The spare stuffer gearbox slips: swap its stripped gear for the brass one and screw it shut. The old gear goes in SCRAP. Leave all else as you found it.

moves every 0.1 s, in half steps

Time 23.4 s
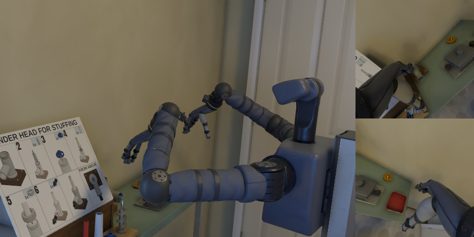C511 R526604719500600500419500558096t515488623i521606624m504606625r487607622l472604602e612592735 L478613625500600500581500442096t515512623i521394624m504394625r487393622l472396602e493603539

hold
Rm500498500
Ri498500500m500481499r500489501l500498501
Ri496500500m500456485r500458494l502476507
Ri495500500m502444462r502436467l506446496
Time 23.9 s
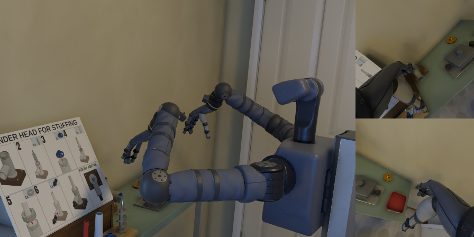C511 R526604719500600500419500558087t515488623i518605624m504573618r487578620l473590608e612592735 L478613625500600500581500442096t515512623i521394624m504394625r487393622l472396602e493603539

Rm502458456r503448447l507438468
Ri498500500m502482468r502476456l504462454
Rm501496486l502488462
Rm500499494l500500484
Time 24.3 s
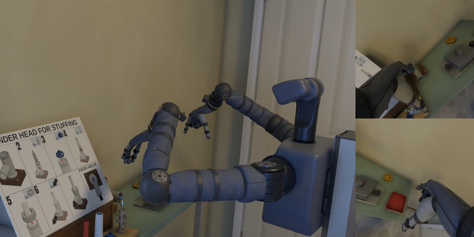C511 R526604719500600500419500558072t515488623i516605624m506544578r490540571l478539563e612592735 L478613625500600500581500442096t515512623i521394624m504394625r487393622l472396602e493603539

Rt500501500i500499500m500500496r500501495l501500494
R503502497500508500500t500509501i500491501m500500497 L505496492500504500500
R505504490500522500500t500513501i500488501 L515490477500508500500
R506506483500530500500t500515501i500485501r500500499 L529482457500510500500
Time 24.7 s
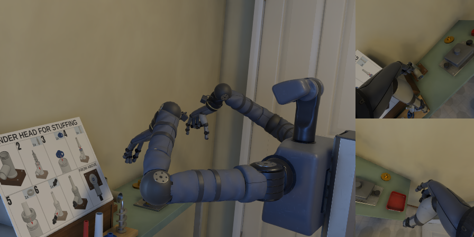C511 R527605718500600500423500564060t515496624i516597625m506544575r490541567l479539559e611592735 L480612623500600500580500439096t515512623i521394624m504394625r487393622l472396602e494603537

R508508476500532500500t500513500i500486500e488474492 L539474438500512500500
R512512470500532500500t500513500i500487500e495462491 L547468427500512500500
R517512466502532499500t500514500i500488500e489464489 L553466420500512500500
R519516459502532499500t500513500i500489500e484468487 L556464417499512498500
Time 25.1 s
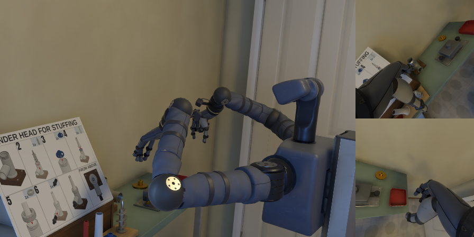C511 R530608711500600500443500582032t515514624i516578625m506544575r490540566l479539559e609586733 L491605606499600500573501432096t515512623i521394624m504394625r487393622l472396602e500601523

R519520454500532500500t500505500i500494500m500500499r500500499e482468486 L556464417499512498500
R518520457500532500500t501520496i501479496m500500497r500500497l500501498e478468482 L554464418499512498500
R519516461499532498500t500502500i499498500m500499500r500500499l500500501e477464479 L556464417500512500500
R516514464499532498500t500502500i500497500m500500501l500500501e479464478 L556464417500512500500
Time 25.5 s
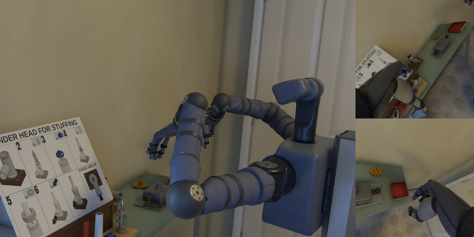C511 R534612702500600500464500593014t516526623i516566624m506543573r490540565l479539559e605579729 L502598588499600500567501426096t515512623i521394624m504394625r487393622l472396602e512599508

R512512470500534500500t499493502i499509502r500500502e478464476 L556464417499512498500
R510510477500534500500r500500501e481466477 L553464418499512498500
R508508482499532498500e483466477 L548466424499512498500
R505504490499524498500i500501500e487474482 L541472438499512498500
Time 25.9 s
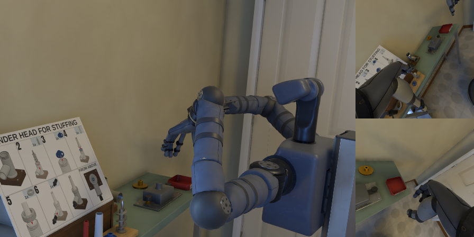C511 R536614697500600500488500599022t515521625i515572626m506544574r490540566l479539560e601571724 L513591571499600500560501420096t515512623i521394624m504394625r487393622l472396602e526599496

Re495488491 L530480455499512498500
R500502500 L518488474499508498500
L507494489
hold
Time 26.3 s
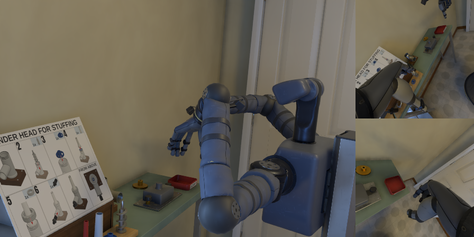C511 R536614697500600500490500599023t515521625i515572626m506544574r490540566l479539560e600570723 L517588566500600500557500418096t515512623i521394624m504394625r487393622l472396602e531600493

hold
L500500500
B500500497
B500500488
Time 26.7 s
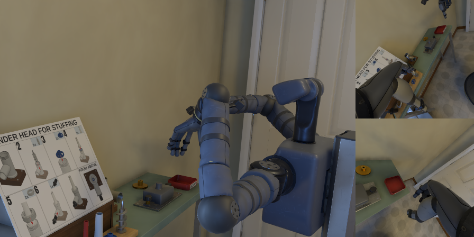C511 R536614697500600500490500600023t515521625i515572626m506544574r490540566l479539560e600570723 L516588567500600500556500417096t515512623i521394624m504394625r487393622l472396602e531600494

B500500476
R501500504 B500500463
L501500504500502500500 B500500453
L501500504 B500500443
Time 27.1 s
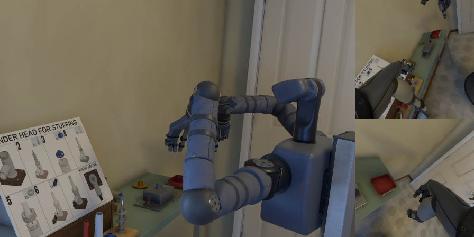C511 R548614707501600500502500600023t515521625i515572626m506544574r490540566l479539560e613570724 L513588579500600500545500411096t515512623i521394624m504394625r487393622l472396602e521600503

R503500501 B500500435
L501498502 B500500429
B500500425
L501500502 B500500422
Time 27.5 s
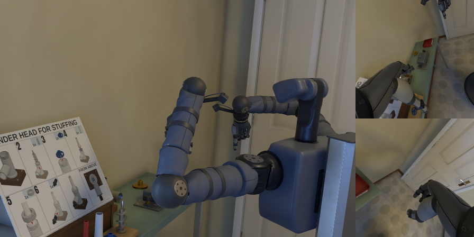C511 R573614719501600500523500597023t515521625i515572626m506544574r490540566l479539560e638570723 L511588602500600500525500403096t515512623i521394624m504394625r487393622l472396602e502600525

B500500421
B500500422
B500500425
B500500430
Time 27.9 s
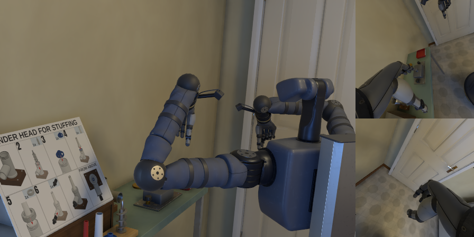C511 R601614727500600500545500589023t515521625i515572626m506544574r490540566l479539560e666570715 L514588627500600500503500400096t515512623i521394624m504394625r487393622l472396602e488600554

B500500437
B500500445
B500500455
B500500466
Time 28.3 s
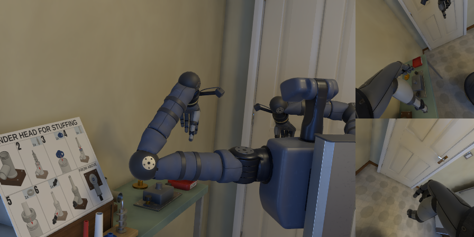C511 R620614728500600500558500581023t515521625i515572626m506544574r490540566l479539560e684570706 L519588643500600500487500401096t515512623i521394624m504394625r487393622l472396602e482600577

R497498499 L499500496 B500500478
B500500490
R496500500 B501500501
R497500499 B503500512
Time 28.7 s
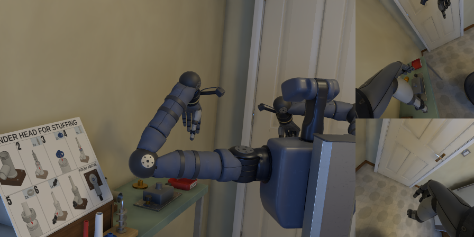C511 R623614728500600500560500580023t515521625i515572626m506544574r490540566l479539560e688570703 L520588645500600500485500401096t515512623i521394624m504394625r487393622l472396602e481600582

B505500524
R498500501 L498500501500498500500 B507500534
L497500499 B509500543
B511501551
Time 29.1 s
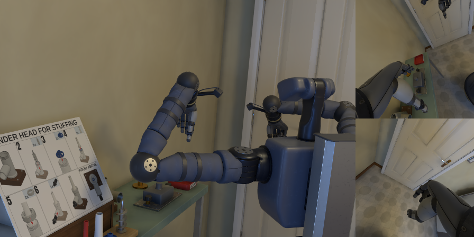C511 R611614730500600500553500585023t515521625i515572626m506544574r490540566l479539560e678570712 L516588639500600500494500400096t515512623i521394624m504394625r487393622l472396602e483600572

R498500501 L499500498 B513501559
B515501566
B516501571
B516501576
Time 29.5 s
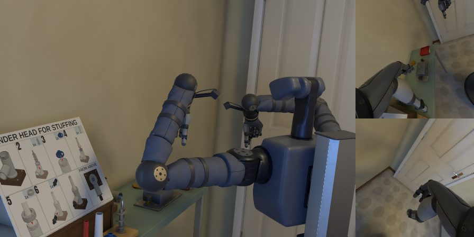C511 R580614733500600500533500594023t515521625i515572626m506544574r490540566l479539560e653570727 L508588622500600500516500401096t515512623i521394624m504394625r487393622l472396602e489600552

R499500498 L499500498 B517501579
B518501581
B518501581
B518501581
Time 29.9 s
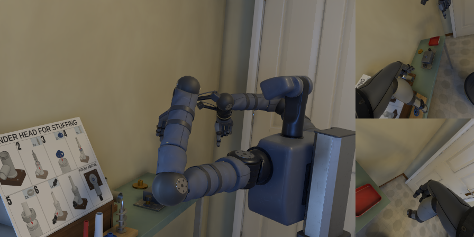C511 R548614727501600500509500600023t515521625i515572626m506544574r490540566l479539560e620570739 L504588602500600500540500408096t515512623i521394624m504394625r487393622l472396602e502600530

B517501579
B517501576
B516501571
B514501564
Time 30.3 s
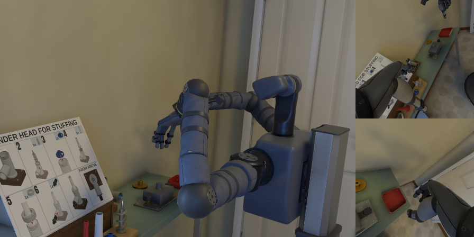C511 R519614715501600500487500599023t515521625i515572626m506544574r490540566l479539560e587570742 L504588583500600500559500419096t515512623i521394624m504394625r487393622l472396602e519600513

B512501557
B511501549
R503498501 B509501541
B507501531
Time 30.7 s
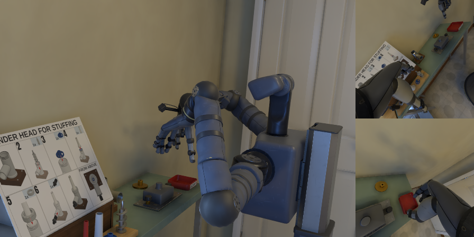C511 R504614704501600500473500596023t515521625i515572626m506544574r490540566l479539560e564570741 L507588572500600500570500428096t515512623i521394624m504394625r487393622l472396602e533600503

L501500502 B505501520
R503500501 B503500510
R503500503 L500498504
hold
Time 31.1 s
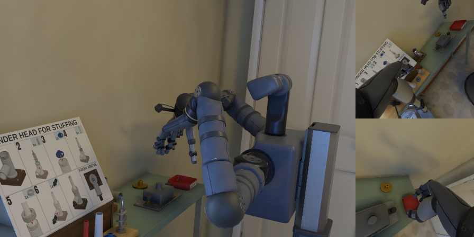C511 R501614702500600500471500596023t515521625i515572626m506544574r490540566l479539560e559570740 L507588570500600500572500430096t515512623i521394624m504394625r487393622l472396602e536600501

hold
hold
R500504500
R500520500e502496499
R499542498e500492496
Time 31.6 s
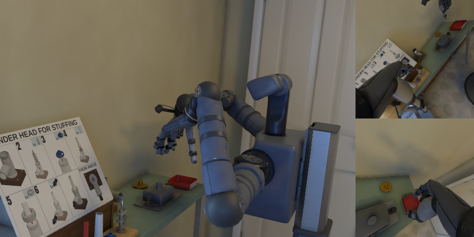C511 R501616702500600500471500596023t515521625i515572626m506544574r490540566l479539560e559570740 L507588570500600500572500430096t515512623i521394624m504394625r487393622l472396602e535600501

R499570498e502486493
R499594498e496488489
R499604498e485510493
R499600498e478530500
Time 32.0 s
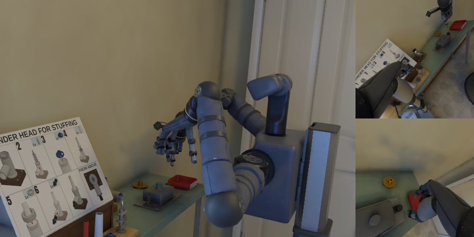C511 R500634702500600500471500596023t515521625i515572626m506544574r490540566l479539560e557569738 L507588570500600500572500430096t515512623i521394624m504394625r487393622l472396602e535600501

R500582500
R502558499
R502528499
hold
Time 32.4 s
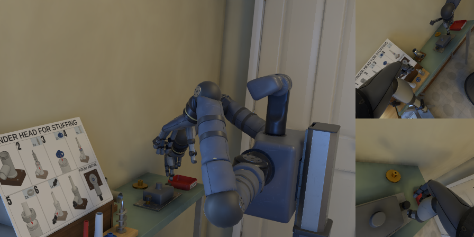C511 R501648701501600500471500596023t515521625i515572626m506544574r490540566l479539560e554575738 L507588570500600500571500430096t515512623i521394624m504394625r487393622l472396602e535600501

R500500500
R500500500
R500502500
R497510499
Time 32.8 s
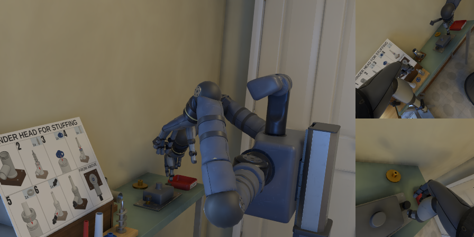C511 R500648701500600500471500596023t515521625i515572626m506544574r490540566l479539560e554575738 L507588570500600500571500430096t515512623i521394624m504394625r487393622l472396602e535600501

R496522495498498501500
R497532497
R500536500t500506500i499495500
R500528500t500507500
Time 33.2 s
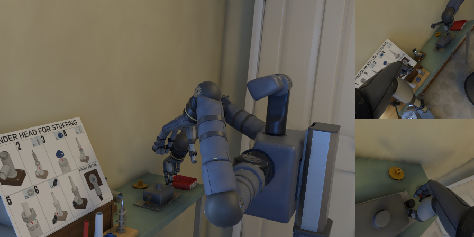C511 R500655701500600499470501595019t515524625i515570626m506544574r490540566l479539560e552578738 L507588570500600500571500430096t515512623i521394624m504394625r487393622l472396602e535600501

R500520500t501506500i500494500
R500510500501500502500
Rt501506498i501493498m500500499r500500499l500500499
Rt501511497i502488497m500500497r500500497l501500497
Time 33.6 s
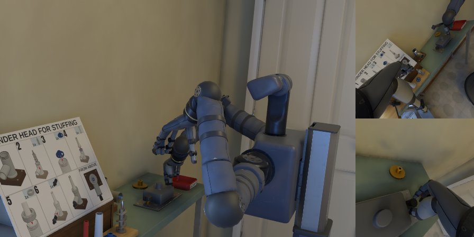C511 R500656701499600500470500595012t515528625i515567626m506544574r490540566l479539560e551580738 L507588570500600500571500430096t515512623i521394624m504394625r487393622l472396602e535600501

hold
Rt500508498i501491498m500500497r500500497
Rm500500497r500500497l501500497
Rm500500497
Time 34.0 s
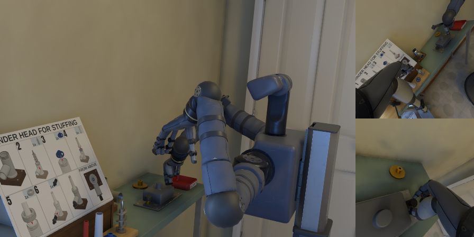C511 R500656701499600500470500595011t515529624i515566625m506544570r490540562l479539556e551580738 L507588570500600500572500430096t515512623i521394624m504394625r487393622l472396602e535600501

Rt501508498m500500497r500500497
R500500500500492500500m500500497r500501497l500500498
R500500500500454500500
R500500500500412500500m500500497r500501497l500501498
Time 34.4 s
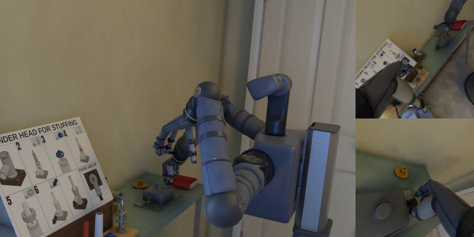C511 R500657701500600500449500586011t515529624i515566625m506544567r490541559l479539553e554579740 L507588570500600500571500430096t515512623i521394624m504394625r487393622l472396602e535600501

R500500500500392500500
R500500500498388501500m500500497r500501498e590500562
R500500500498388501500t500509498i502491498m500501498l500501499
R500500500501392502500t500512497i502488497r499501499
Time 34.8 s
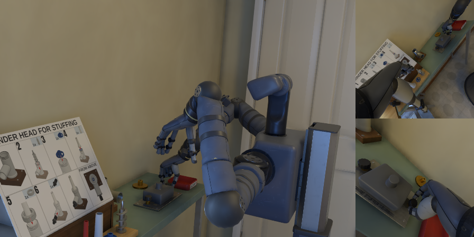C511 R500657701501600500402501521012t516529624i515565625m507545563r490542557l479541552e571580753 L507588570500600500571500430096t515512623i521394624m504394625r487393622l472396602e535600501

R500500500501408502500t500515496i502486496m500501499r499501499l500501499e559496525
R500500500498426501500t500517495i502484495l500501499e535480508
R498500501498436501500t501518494i503483494r500501499
R498500501498448501500t501511497i502489497
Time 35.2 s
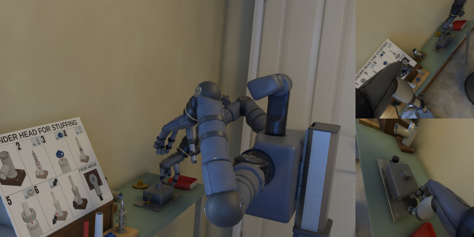C511 R500656701500600500405500468011t515529624i515564625m507545563r490543556l478542551e580577756 L507588570500600500571500430096t515512623i521394624m504394625r487393622l472396602e535600501

R498500501499470503500t500502500i500499500r500500501
R500500500500500500500t500499500i500502500r500499501l500499501e502516506
R502502499501534497500t499498500i500503500e499528509
R500502500500558500500t499498500i500503500
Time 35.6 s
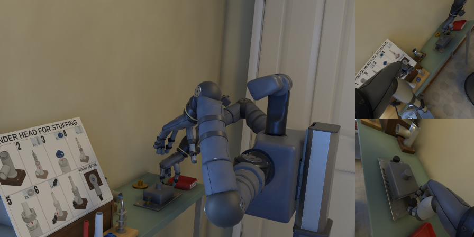C511 R500657701501600500403500476015t516527624i515567625m507545563r490542557l478541551e581580757 L507588570500600500572500430096t515512623i521394624m504394625r487393622l472396602e535600501

R498500501501568502500
R497498499500580500500t500499500
R499500498500594500500m500499504r500499502l501500502
R499500498500604500500m500498507r500498503l501498503e416490453
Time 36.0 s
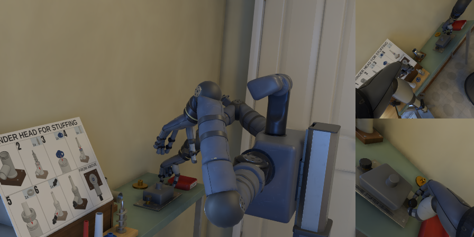C511 R500657701499600499407500538016t515526624i515568625m507544565r490541558l478541552e573582754 L507588570500600500572500430096t515512623i521394624m504394625r487393622l472396602e535600501

R499500498502610499500t500499500m500498507r500499506l501499505
R500500500501614497500m500498504r500500504
R500500500501612497500t500502500i500499500m500500506r500500506l500500505
R502500499501580497500t500505500i500495500
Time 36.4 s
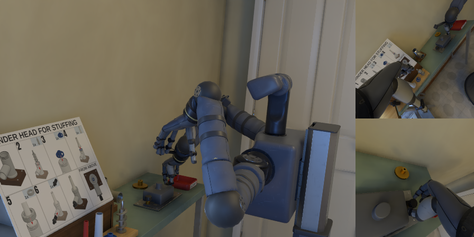C511 R500656701499600499462500593015t515526624i515568625m507542572r490540564l478539558e555582742 L507588570500600500572500430096t515512623i521394624m504394625r487393622l472396602e535599501

R502500499501532497500
R503500501502472499500t500502500i500498500
R503500501500422500500t501508498i501492498m500501498r500500499l501500499e551486539
R503500501500394500500t501514496i502486496m500500497r500500497l501500497
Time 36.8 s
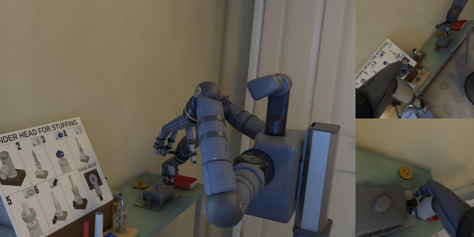C511 R500657701500600499437500578011t516529624i515566625m507543573r490540565l479539559e557581743 L507588570500600500571500430096t515512623i521394624m504394625r487393622l472396602e535600501

R500500500500386500500t501519494i503481494m500500497
R500498500500388500500i503482494m500500497r500500497
R500498500500394500500t500520493i503480493m500500497r500500497l501500498e584506547
R500500500499404503500m500500497l501501498e566490528
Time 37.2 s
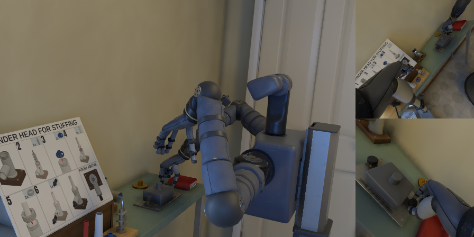C511 R500657701501600500400501509010t516529624i515565625m507543570r490540562l479539556e574582755 L507588570500600500571500430096t515512623i521394624m504394625r487393622l472396602e535600501

R500500500499420503500m500500497r500500497l500501498
R500498500498432501500t500520494m500500497r500500497l500500498
R500498500498440501500t500516495i502484495l500500498
R498498501498462501500t501506499i501494499m500500501r500500501l501500500
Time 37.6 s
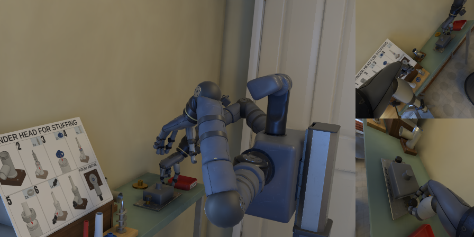C511 R500657701500600500407500462010t515529624i515565625m507543566r490540559l479540553e581580757 L507588570500600500571500430096t515512623i521394624m504394625r487393622l472396602e535600501

R498498501500490500500t501500500i500501500l500500501
R499500498500522500500t500498500i500502500
R499500498500550500500t499498500i500503500l500500501
R500500500500564500500
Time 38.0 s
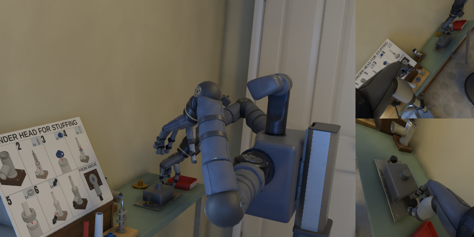C511 R500656701500600499401500483015t515526624i515568625m507544568r490540560l479540555e581579757 L507588570500600500572500430096t515512623i521394624m504394625r487393622l472396602e535600501

R498500501500576500500
R498500501500590500500m500500501r500500501
R500500500500602500500t500499500m500500502r500500502l500500502
R499500498502608499500m500499503r500501503e411488446
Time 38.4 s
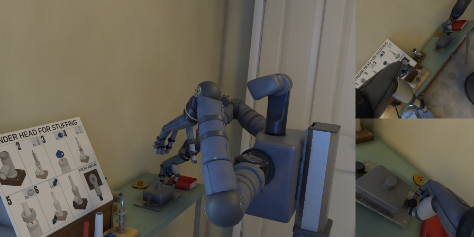C511 R500656701499600498413500549016t515526624i515568626m507543569r490540562l479540556e570580752 L507588570500600500572500430096t515512623i521394624m504394625r487393622l472396602e535600501

R499500498502612499500m499499503r500500503
R500500500501614497500m499500502l500500502
R502500499501596497500t500502500i500497500m499501503r500500503l500499503
R502500499501552497500t500506499i501494499m500501502r500500501l500499502
